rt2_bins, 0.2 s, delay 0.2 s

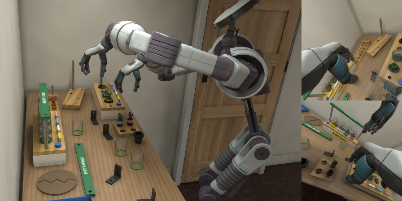R 609 32 1072, 0 0 -100, 92 39 0, 60, tips 22 18 154, 33 99 155, 9 99 155. L 779 112 1172, 0 0 -100, -99 15 0, 62, tips 21 -17 153, 34 -99 154, 9 -99 155. Base. Camera 326 1684 1732, 8 -92 -39, -99 -13 9

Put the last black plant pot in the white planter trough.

0 111 160 113 129 128 140 125 128 128 128 128 128 128 128 128 128 128 128 128 128 128 128 121 128 128 128 128 128 128 128 128 128 128 128 128
